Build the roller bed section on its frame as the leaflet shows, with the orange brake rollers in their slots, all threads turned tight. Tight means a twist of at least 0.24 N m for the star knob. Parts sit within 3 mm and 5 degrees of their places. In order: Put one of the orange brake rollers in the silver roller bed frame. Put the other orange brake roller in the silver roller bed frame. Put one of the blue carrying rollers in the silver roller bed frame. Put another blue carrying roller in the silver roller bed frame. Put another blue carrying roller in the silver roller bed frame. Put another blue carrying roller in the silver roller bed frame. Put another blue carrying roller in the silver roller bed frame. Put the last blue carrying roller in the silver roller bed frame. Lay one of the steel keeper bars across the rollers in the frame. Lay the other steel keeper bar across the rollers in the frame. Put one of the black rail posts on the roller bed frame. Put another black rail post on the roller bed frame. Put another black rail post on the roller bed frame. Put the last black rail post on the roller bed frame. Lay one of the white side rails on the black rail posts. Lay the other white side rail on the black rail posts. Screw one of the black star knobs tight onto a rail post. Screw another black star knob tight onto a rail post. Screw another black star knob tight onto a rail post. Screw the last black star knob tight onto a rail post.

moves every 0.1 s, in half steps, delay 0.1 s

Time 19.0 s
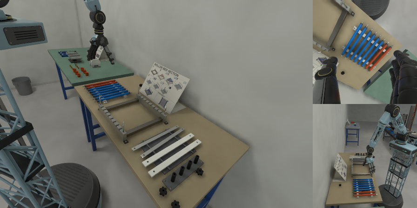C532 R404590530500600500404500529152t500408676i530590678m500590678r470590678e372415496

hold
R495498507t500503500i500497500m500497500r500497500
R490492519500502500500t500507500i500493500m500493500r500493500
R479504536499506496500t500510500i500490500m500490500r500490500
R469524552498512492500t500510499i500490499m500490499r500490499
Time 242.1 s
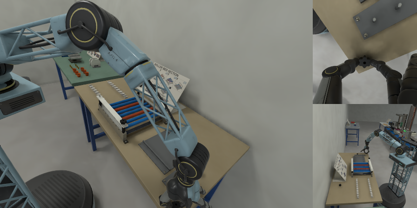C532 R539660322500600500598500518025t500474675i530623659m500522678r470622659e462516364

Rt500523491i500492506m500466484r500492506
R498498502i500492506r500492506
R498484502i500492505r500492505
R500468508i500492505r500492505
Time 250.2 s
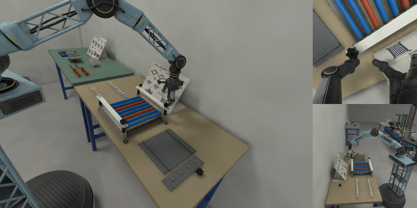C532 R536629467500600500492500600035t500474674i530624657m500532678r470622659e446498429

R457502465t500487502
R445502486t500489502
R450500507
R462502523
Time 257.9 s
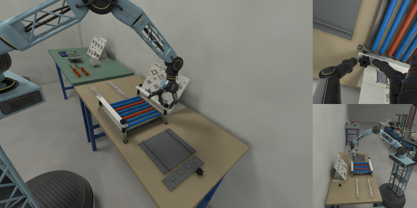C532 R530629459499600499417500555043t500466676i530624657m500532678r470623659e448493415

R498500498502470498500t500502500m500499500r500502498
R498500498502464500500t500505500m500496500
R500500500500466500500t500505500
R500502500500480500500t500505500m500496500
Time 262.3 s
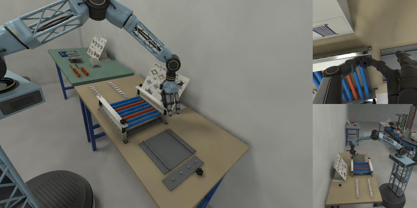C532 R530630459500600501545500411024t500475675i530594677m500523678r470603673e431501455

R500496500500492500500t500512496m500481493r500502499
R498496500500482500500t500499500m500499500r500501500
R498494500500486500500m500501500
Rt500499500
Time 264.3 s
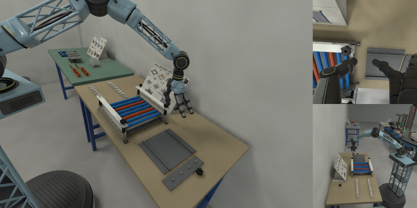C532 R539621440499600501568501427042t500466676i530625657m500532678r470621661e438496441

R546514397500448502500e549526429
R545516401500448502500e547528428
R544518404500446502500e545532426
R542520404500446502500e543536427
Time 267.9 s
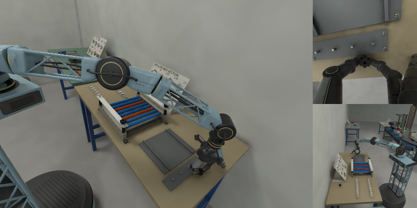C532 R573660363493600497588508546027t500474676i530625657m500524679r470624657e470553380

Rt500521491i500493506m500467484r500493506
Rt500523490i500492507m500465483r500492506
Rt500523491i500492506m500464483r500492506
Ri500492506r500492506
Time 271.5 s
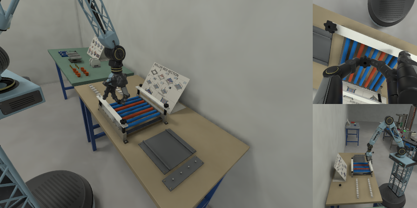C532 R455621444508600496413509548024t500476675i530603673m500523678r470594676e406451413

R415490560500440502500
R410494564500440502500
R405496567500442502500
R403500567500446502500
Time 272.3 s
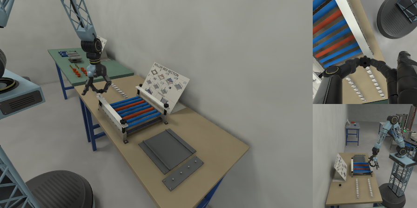C532 R419620468509600502403509479024t500476675i530603673m500523678r470594676e391447422

R481514515
R491516506
R498510500
hold
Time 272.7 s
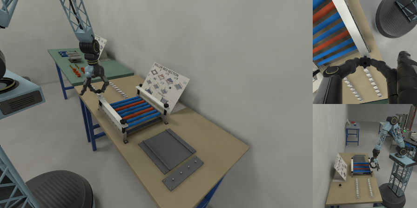C532 R416623471507600501403508479024t500476675i530603673m500523678r470594676e391449427

hold
R500500498
hold
hold
hold
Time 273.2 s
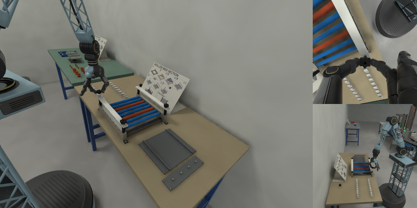C532 R416623471507600502403508479024t500476675i530603673m500523678r470594676e391449427

R502508500500500502500
R506516501499500504500
R506520501
R504518501
R500516500
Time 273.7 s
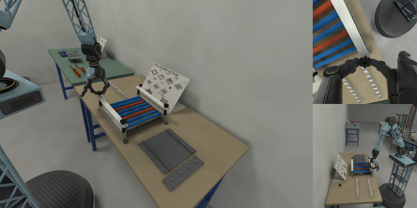C532 R417626471505600501402505479024t500476675i530603673m500523678r470594676e395451428

R498516498
hold
hold
R498504498498500500500
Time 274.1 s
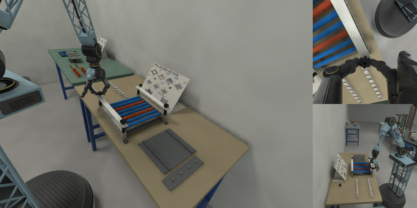C532 R417627471506600501402506479024t500475675i530603673m500522677r470594676e395451429

R498494498
R498488498
R497484497
R500488498498500500500
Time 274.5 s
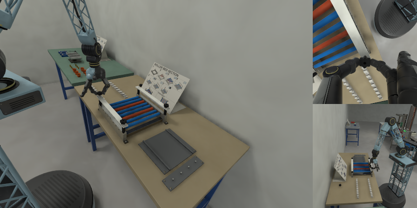C532 R416625471505600500402505479024t500475675i530603673m500523677r470594676e394450427

R500496500
hold
hold
hold
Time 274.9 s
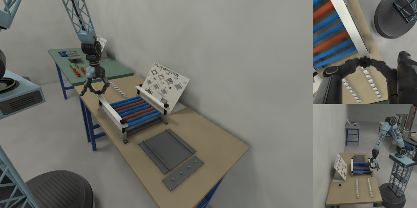C532 R416624471505600500402505479024t500475675i530603673m500523677r470594676e394450427

R502510500502500500500
R502520502
R500522500
R500518500
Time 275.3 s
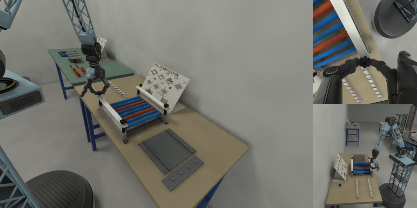C532 R416626470505600500402505479024t500475675i530603673m500523677r470594676e395451428

hold
hold
R498504500
R498494500
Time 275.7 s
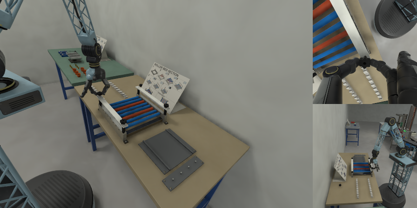C532 R416627471505600501402505479024t500475675i530603673m500522677r470594676e395451429

R498488500500500498500
R498484500
hold
hold
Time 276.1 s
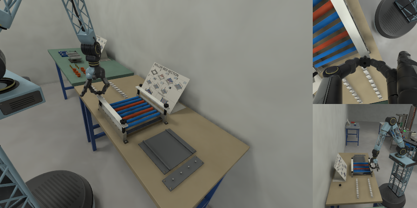C532 R416625471506600500402506479024t500475675i530603673m500523677r470594676e393450427

R502500500
hold
hold
R502510498
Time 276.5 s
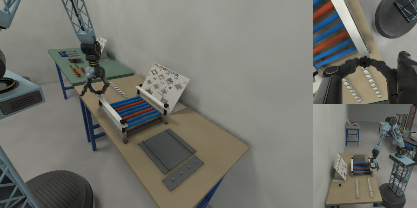C532 R416624471506600500402506479024t500475675i530603673m500523677r470594676e393450427

R503520497
R502522498
R500516500
R500516500
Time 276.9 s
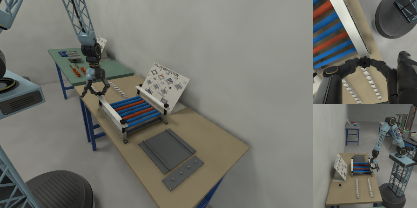C532 R416627470506600500402506479024t500475675i530603673m500522677r470594676e395451429

hold
hold
R500502500
R500492500
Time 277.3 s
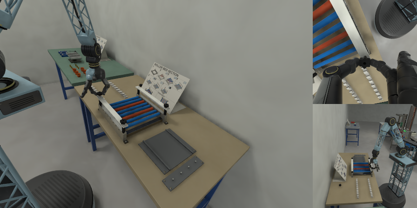C532 R417627470506600501402506479024t500475675i530603673m500522677r470594676e395451429

R500488500
R498484502
hold
hold
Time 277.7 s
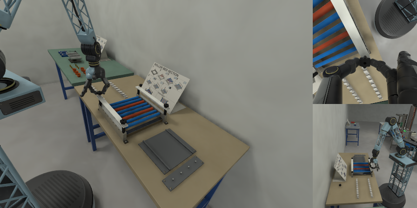C532 R416625470506600500402506479024t500475675i530603673m500523677r470594676e394450427

R500500500
hold
hold
R500510502
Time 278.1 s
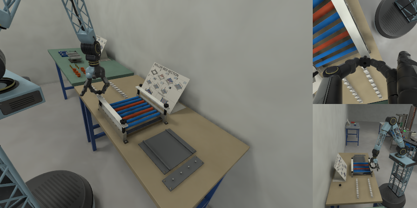C532 R416624471506600500402506479024t500475675i530603673m500523677r470594676e393450427

R498520502
R498522502
R500516500500500498500
R500514498
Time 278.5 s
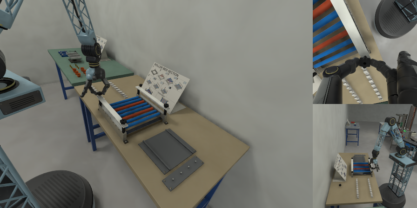C532 R416627471506600500402506479024t500475675i530603673m500522677r470594676e394451429

hold
hold
hold
R500502498
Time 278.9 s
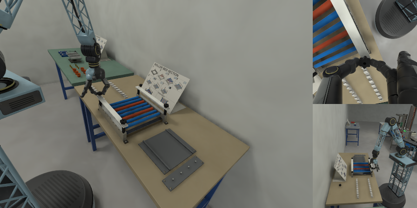C532 R416627471507600500402507479024t500475675i530603673m500522677r470594676e394451430

R500492498
R502488498
R502486498
R502490498
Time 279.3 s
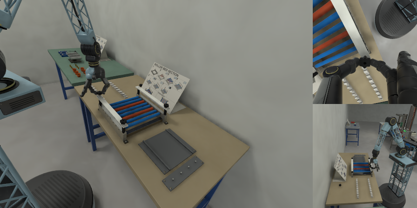C532 R416625471507600500402507479024t500475675i530603673m500523677r470594676e393450428

hold
R500498500500500502500
hold
hold
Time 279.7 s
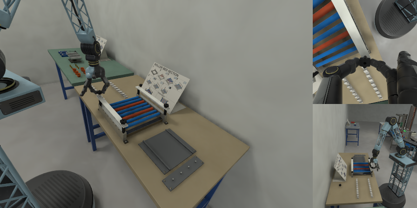C532 R416624470506600500402506479024t500475675i530603673m500523677r470594676e393450427

hold
hold
R500512500
R500522500502500500500
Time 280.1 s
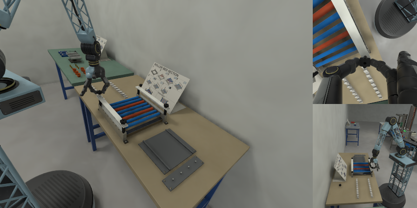C532 R416624471506600500402506479024t500475675i530603673m500523677r470594676e394450427

R498524500
R498516500
R500516498
hold
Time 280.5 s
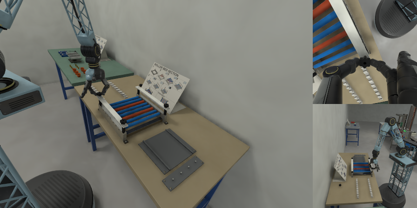C532 R416628470506600501402506479024t500475675i530603673m500523677r470594676e395451430

hold
hold
R500502502500524498500
R500502502500550498500
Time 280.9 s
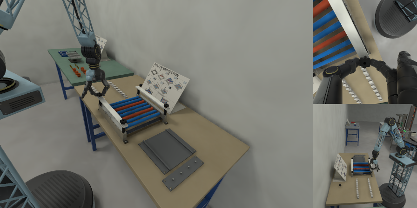C532 R416629470506600501401506485024t500475675i530603673m500523677r470594676e394452431

R500502502500578498500
R501502504500596500500
R501502504500606500500e464504539
R501502504500604498500t500518494i500504498m500473489
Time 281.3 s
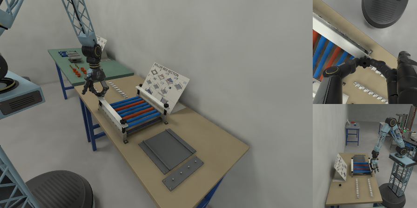C532 R416629471505600496412506546024t500475675i530603673m500523677r470594676e389452437

R501502504500588498500t500506498i500501499m500490497
R501502504500568498500t500499500i500499500m500500501
R501502504500538500500i500499501m500501500
R499502504502514500500m500501500
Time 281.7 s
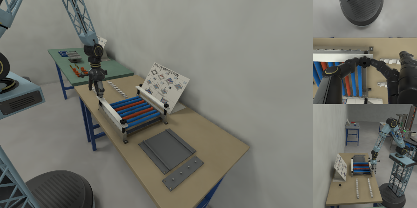C532 R416629471503600494443507582027t500473676i530603673m500524678r470594676e385453441

R498502502507502503500t500500499
R497500505512500506500t500498500i500502499m500504500r500504498
R497500507510500506500t500495499i500508495m500507500r500513494
R497500507t500495499i500514490r500517491
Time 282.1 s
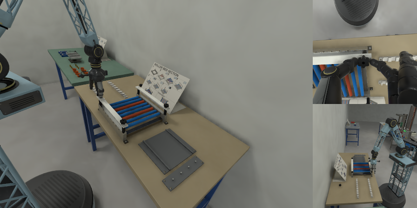C532 R416629472501600499445502584033t500469676i530605672m500526678r470596675e387453439

R495500505i500511492r500516490
R490498502t500497500i500506495m500502500r500516489
R479500499i500510492r500514490
R467500497t500501500r500510492
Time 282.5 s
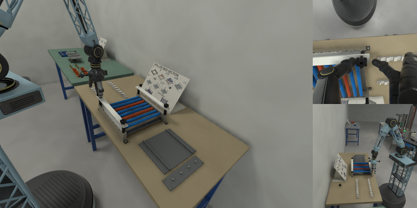C532 R415629472500600500445500584044t500463675i530614666m500531678r470617663e389452437

R461500507i500510491
R462500521t500505500i500505496r500503497
R472500537t500506500i500505496
R486500546t500509499i500503497
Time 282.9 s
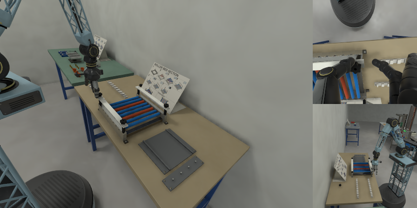C532 R407629474500600499446501584049t500459676i530620661m500531678r470621660e385452439

R508500552t500512499i500503497
R528502549i500502498r500504496
R547500545t500512498
R562502527t500506499
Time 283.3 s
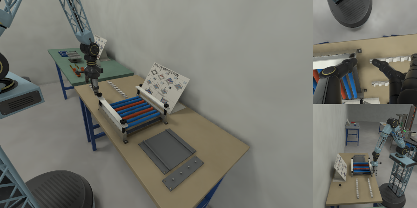C532 R407628482500600499448501585038t500470675i530624657m500531678r470622659e383453443

R550502493t500501500r500504496
R537500475t500497501
R526500463t500494501
R515502458t500493501
